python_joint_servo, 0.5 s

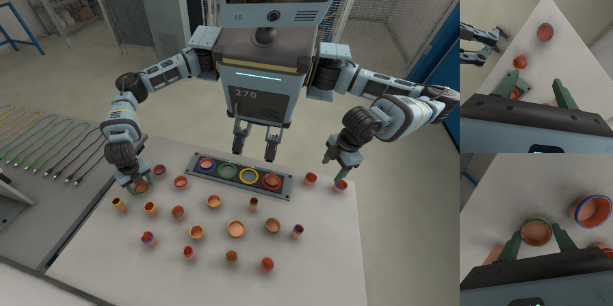R joints 98 48 -85 78 82 -83 -30, 566 -351 24, -1 0 -100, -87 50 0, 64. L joints 115 75 -87 131 94 -93 -4, 367 325 154, 1 -1 -100, 87 49 1, 70. Torso joints 445. Base. Camera 876 118 727, -63 -20 -75, -30 95 0
right.servo_j([1.716, 0.837, -1.488, 1.368, 1.433, -1.450, -0.518])
right.gripper.move(0.064)
left.servo_j([2.010, 1.301, -1.521, 2.279, 1.641, -1.625, -0.078])
left.gripper.move(0.070)
torso.move(0.445)
base.move(0.000, 0.000, 0.000)

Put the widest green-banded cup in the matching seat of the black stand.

right.servo_j([1.736, 0.845, -1.477, 1.398, 1.439, -1.481, -0.498])
right.gripper.move(0.047)
left.servo_j([2.010, 1.302, -1.521, 2.280, 1.642, -1.625, -0.078])
